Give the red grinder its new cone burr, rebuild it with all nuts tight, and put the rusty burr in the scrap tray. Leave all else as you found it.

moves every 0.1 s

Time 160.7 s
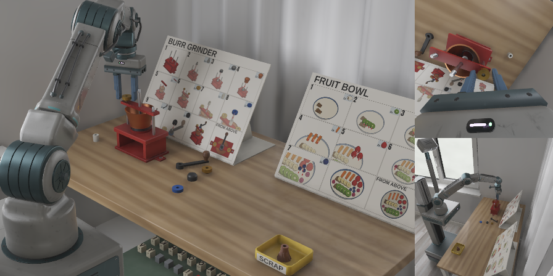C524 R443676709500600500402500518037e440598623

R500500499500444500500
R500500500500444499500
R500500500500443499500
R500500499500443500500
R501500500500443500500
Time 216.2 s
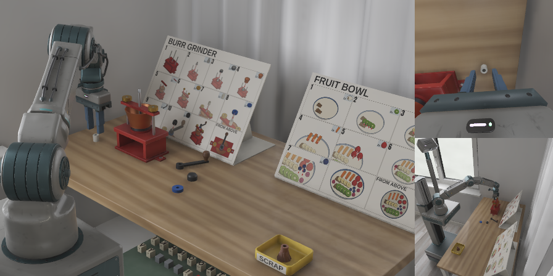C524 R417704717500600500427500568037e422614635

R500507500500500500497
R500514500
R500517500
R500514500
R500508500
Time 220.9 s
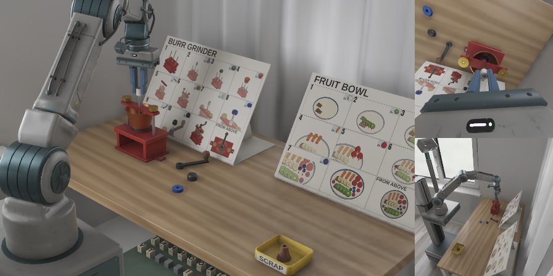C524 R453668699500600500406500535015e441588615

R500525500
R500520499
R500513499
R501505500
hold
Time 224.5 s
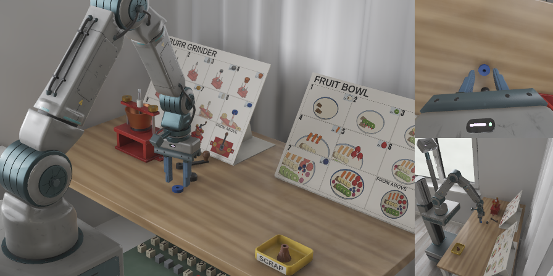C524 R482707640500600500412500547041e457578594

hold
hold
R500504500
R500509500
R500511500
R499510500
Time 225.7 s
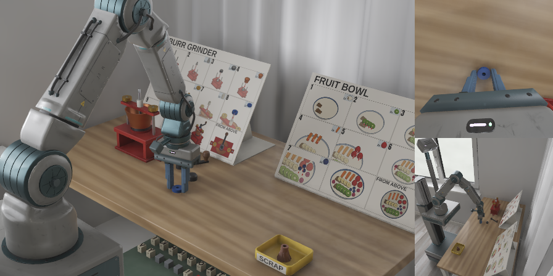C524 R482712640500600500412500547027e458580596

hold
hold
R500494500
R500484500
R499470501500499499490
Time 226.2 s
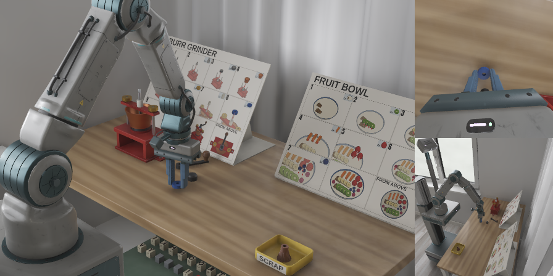C524 R482707640500600500412500547027e457579595

R498456503
R496446508500498500500
R494442512500498501500
R492443519500498501500
R488446526500498500500
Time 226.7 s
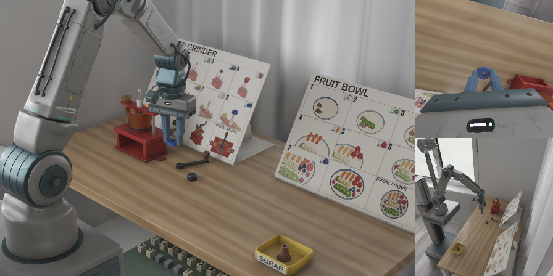C524 R479678647500600500410500543027e446568584

R485451533500497500500
R482456538500497500500
R479463544500498500500
R477470549500498500500
R476477552500497500500
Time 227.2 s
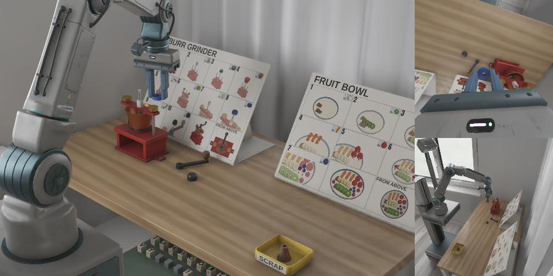C524 R467657669500600500408500539027e441569589

R476483554
R476489553500498500500
R476493551500498500500
R480496543
R486499531501499500500
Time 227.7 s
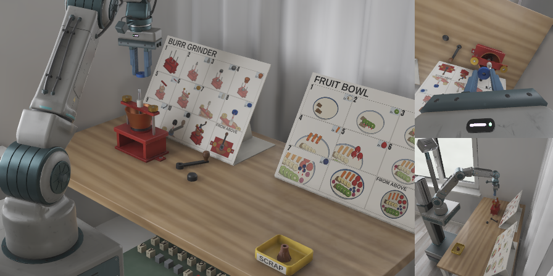C524 R455652695501600499407501536027e440581608

R492500518
R495500510
R497499505
hold
R501500500
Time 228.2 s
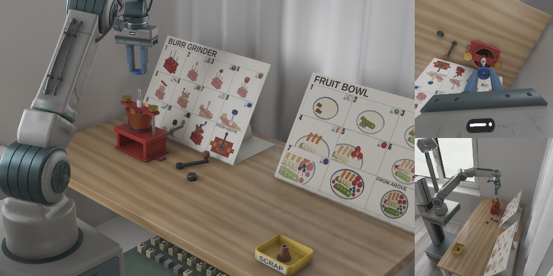C524 R453652699500600500407500536027e439585613

hold
hold
R500508499
R500518499
R501524500
R501523500
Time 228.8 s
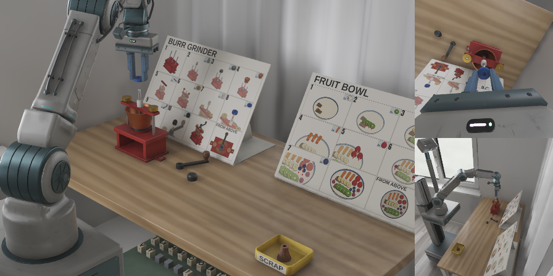C524 R453658699500600500407500536027e439586613

R500518500
R500513500
R500507500
hold
hold
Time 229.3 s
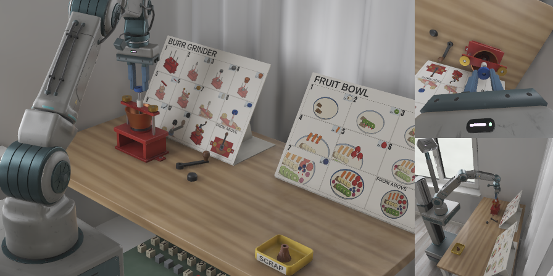C524 R453664699500600500407500536027e440587614

R500508500
R500517500
R500518500
R500513500
R500507499
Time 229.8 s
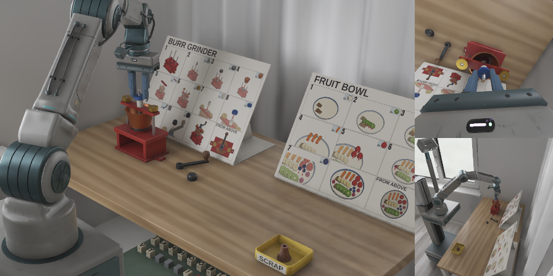C524 R453671699500600500407500536027e440589615

hold
hold
R500500500500500500515
hold
hold
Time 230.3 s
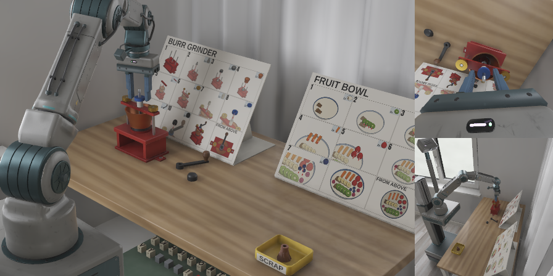C524 R453672699500600500407500536042e440589615

hold
R500495500
R501485500
R505472495500502500500
R512461488500505500500
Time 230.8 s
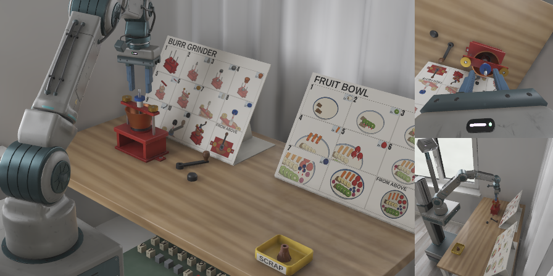C524 R455663698500600500407500538042e440587614

R522466478500507501500
R533484467500508501500
R540505462500508500500
R540521462500508500500e516489478
R533536468499509500500e516497487
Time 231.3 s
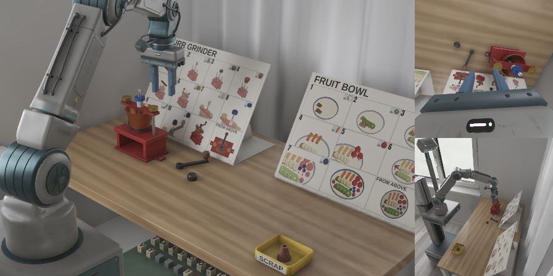C524 R473663680500600500414500551042e446578601

R526547475499509500500
R519554482500508500500
R513557487500508500500
R510557491500507500500
R506555495500506500500
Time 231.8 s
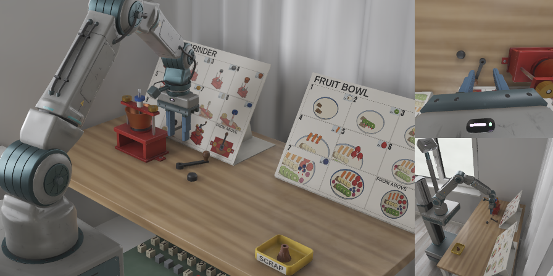C524 R482693672499600500423500563042e453584604

R503546497500505499500
R501532498500504499500
R500519499
R500511500501501500500
R500505500
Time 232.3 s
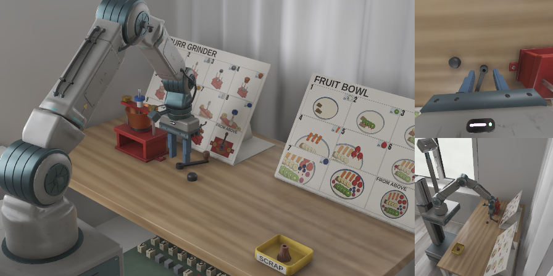C524 R482706672500600500426500567042e456591610

R500501500500501500500
hold
hold
R500506500500498500492
R499511500500497500500
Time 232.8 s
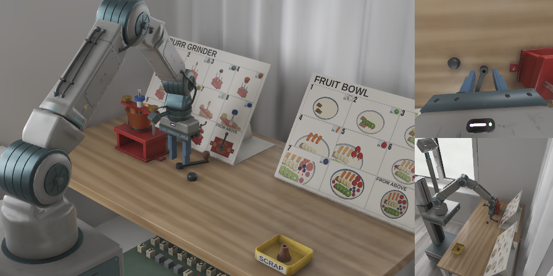C524 R482708672500600500425500566034e456591610

R500513500500497500500
R500511500
R500506500
R500502500
hold
hold
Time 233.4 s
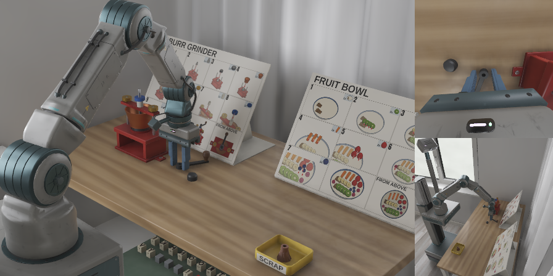C524 R482712672500600500424500565034e457594612

R500500500500500500478
hold
hold
hold
R500495500
R500487500
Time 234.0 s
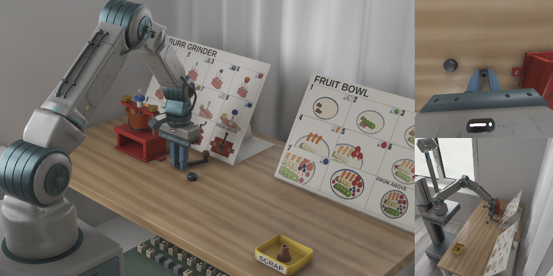C524 R482711672500600500424500565019e457593612

R500474500501498500500
R499460501501496499500
R497451503501494499500
R494447505501493499500
R492445508501492499500
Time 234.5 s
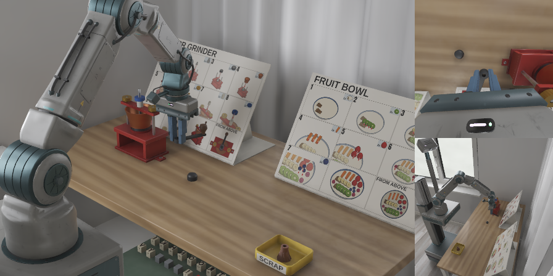C524 R481690673501600502419500559019e452583604

R489445512502492499500
R484449516502491499500
R479453520502491499500
R473459526502491498500
R468466531502491498500
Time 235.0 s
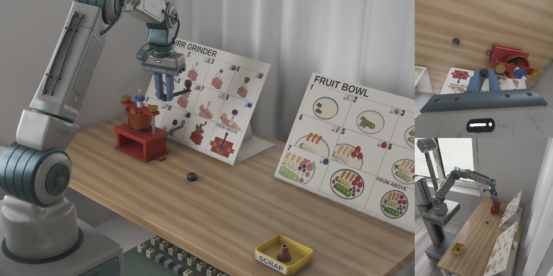C524 R471663683503600506410500544019e445576599

R466475532502492499500
R467484531502493500500
R473492526502495500500
R481497519501496500500
R489499511
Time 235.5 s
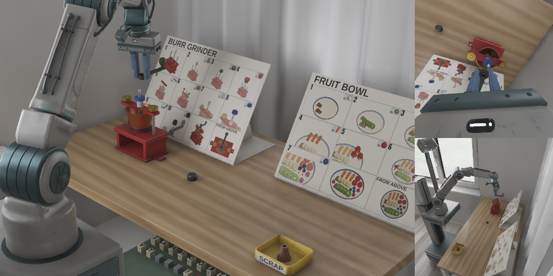C524 R455655697503600509406500533019e439580607

R494499506501499500500
R497500503
hold
R500500500
hold
hold
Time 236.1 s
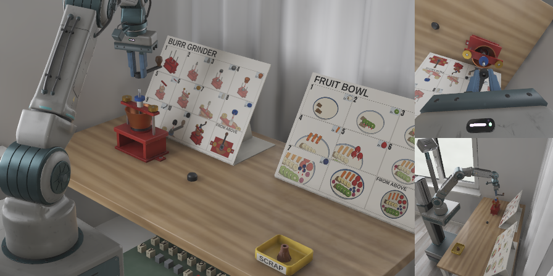C524 R453655699503599510405500532019e439581608

R500507500499500500500
R500514499497500500500
R500518499497500501500
R500517500497500501500
R500514499
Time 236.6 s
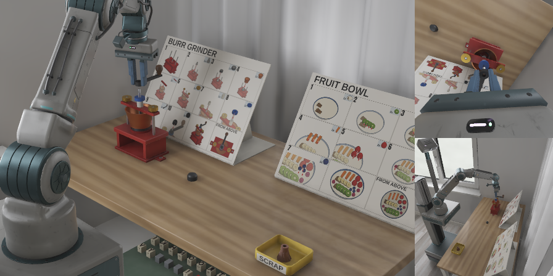C524 R453662699502600506405500532019e440584611

R500510500
hold
R500501500
hold
hold
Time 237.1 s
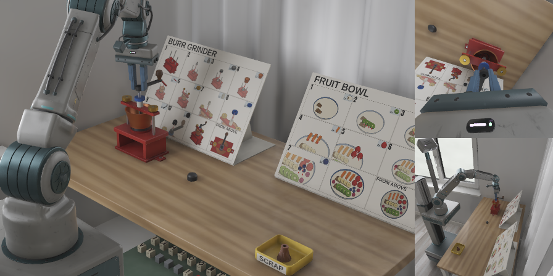C524 R453664699502600505405500532019e440584611

R500506500
R500512500
R500513500
R500509500
R500505499
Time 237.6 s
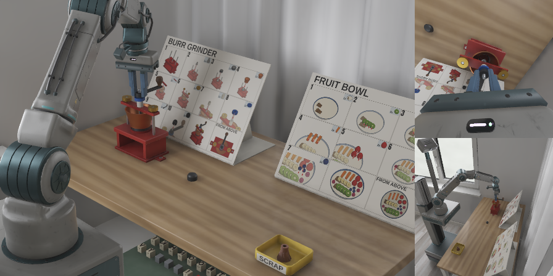C524 R453669699502600505405500532019e440586612

hold
hold
R500500500500500501517
hold
R500500500500500500500
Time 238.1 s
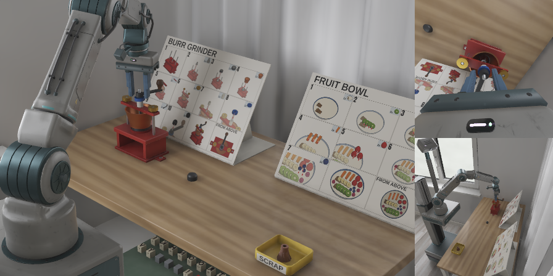C524 R453670699501600505405500532036e440586612

hold
R500498500
R501489500
R501480499500499500500
R504472494500496500500
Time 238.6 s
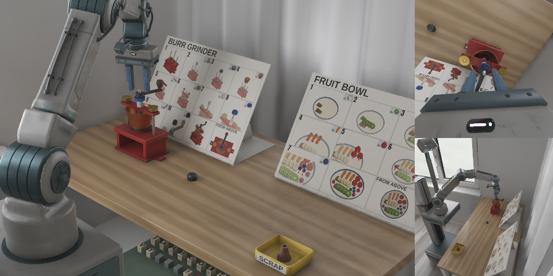C524 R453664699502600505405500531036e440585611

R511471487499492500500
R523481473499487500500
R534494460499482500500
R539504454499480500500
R539510454499479500500
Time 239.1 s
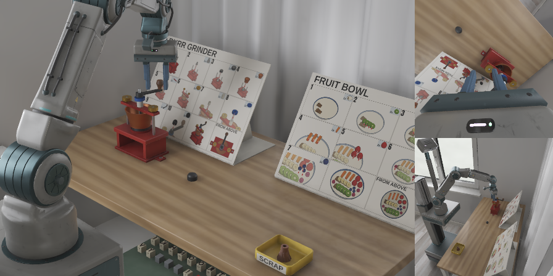C524 R469659681500600504400500502036e446576598

R537519456498477500500
R535526458498476500500e522497478
R532534463499475500500
R528542468499475500500
R522549474498475499500
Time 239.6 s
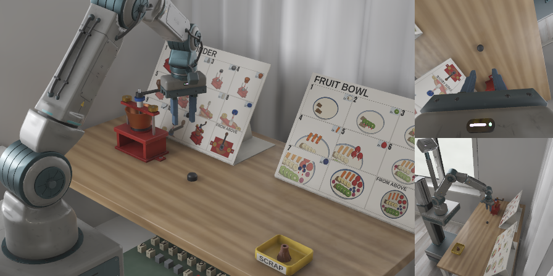C524 R487677661499600502410500457036e457575588

R517554481499476499500
R511554487499478499500
R507550492499482499500
R503538496500487499500
R501526498500492499500
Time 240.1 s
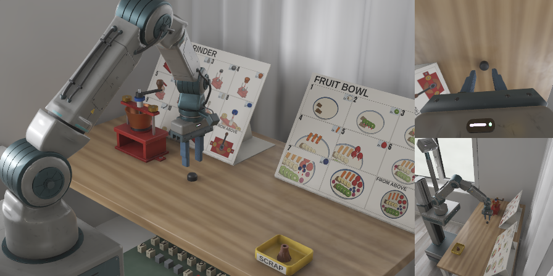C524 R491702656500600500429500429036e469585592

R500514499500495500500
R500507500
R500503500
R500501500500500499500
hold
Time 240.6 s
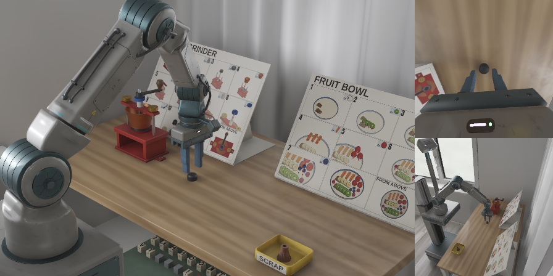C524 R491705656500600500432500427036e470587593

hold
R500507500
R500514500
R500516500
R500514500
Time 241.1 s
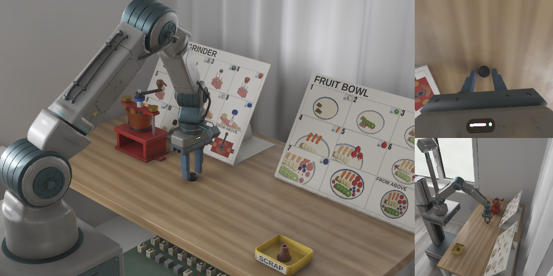C524 R491710656500600500432500427036e471589595

R500509500
hold
hold
hold
R500500500500500500480
hold
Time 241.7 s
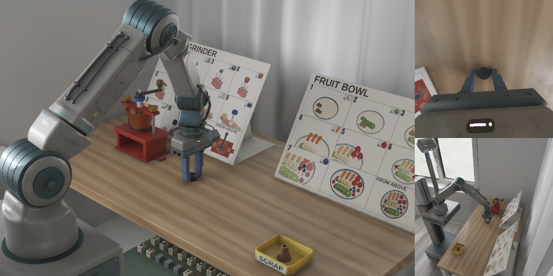C524 R491712656500600500431500427034e472591596

hold
hold
R500494500500498500500
R500486500500496500500
R499473500500491500500
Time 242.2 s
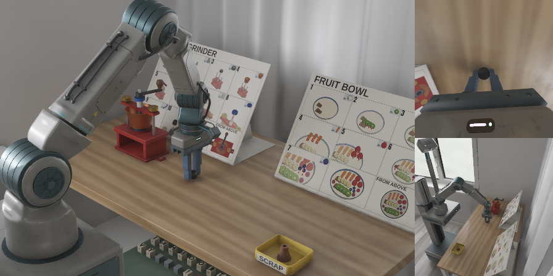C524 R491709656500600500434500425025e471589595

R498459501500483500500
R496449505500475500500
R494445508499471501500
R489446512499468501500
R485447517500466500500
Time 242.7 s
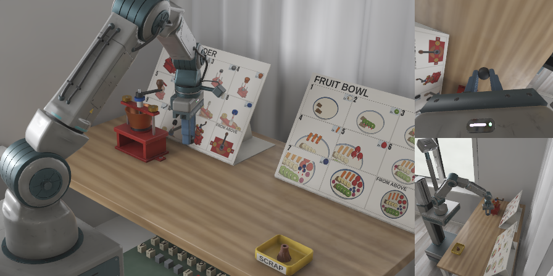C524 R488683659500600500474500403025e467580586

R481451523500465500500
R477456528500464500500
R473462533500464500500
R468468537500464500500
R466475540500465500500
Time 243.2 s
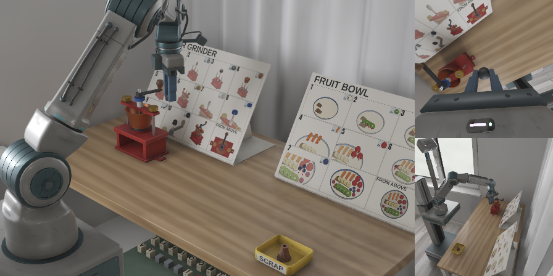C524 R474659675500600500541500409025e464580590

R465482542500467500500
R465487541500470500500
R467492539500474500500
R473496532500480500500
R481499522501486500500
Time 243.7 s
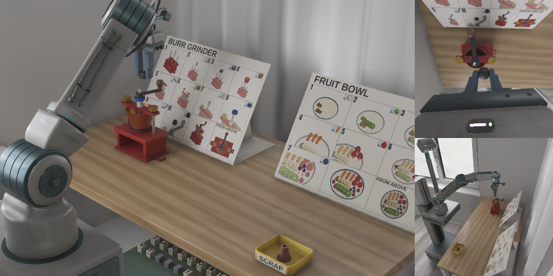C524 R456653695500600499581500442025e459590608

R489500513501492500500
R494499507500496500500
R497500504500498500500
hold
hold
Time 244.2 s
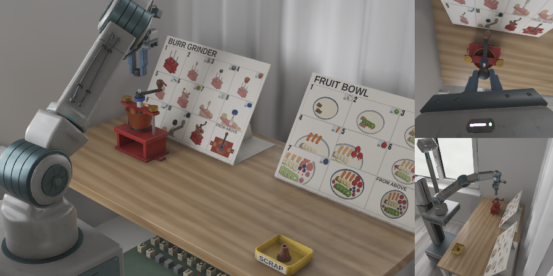C524 R453653700500600500586500449025e457593611

hold
hold
R500508499
R500516499
R500521500
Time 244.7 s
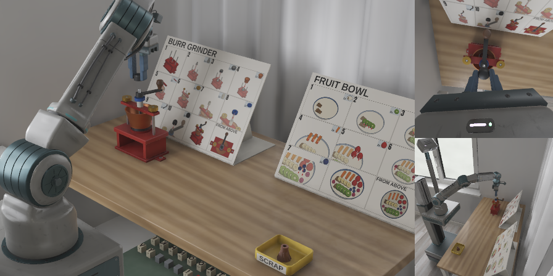C524 R453657699500600500586500449025e457593611

R500521500
R500518500
R501512500
R501506500
hold
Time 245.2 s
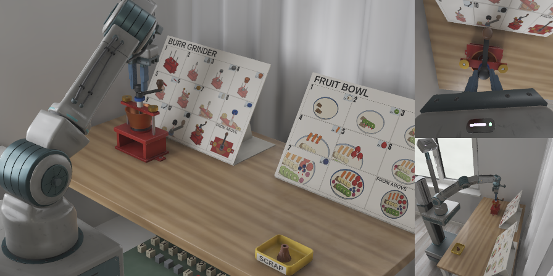C524 R453664699500600500586500449025e459595612

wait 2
R500502500
R500505500500504500500
R500504500500524500500
R499501500500546500500
R499501500500557500500e491494500
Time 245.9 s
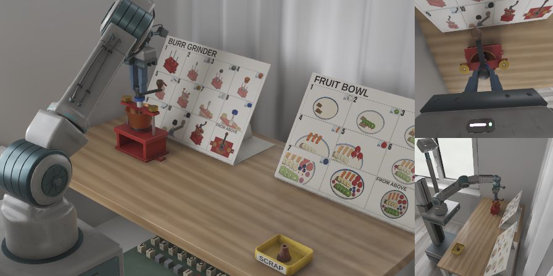C524 R453665699500600500563500422025e457594612

R499501500500559500500
R499501500500559500500
R499501500500559500500
R500501500500559500500
R500501500500559500500
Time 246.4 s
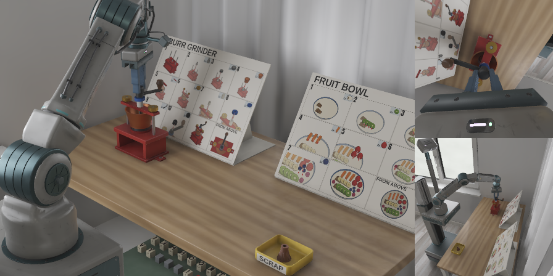C524 R453666699500600500458500409025e451591613

R500501500500559500500
R500501500500559500500
R500501500500559500500
R500501500500559500500
R500501500500559500500
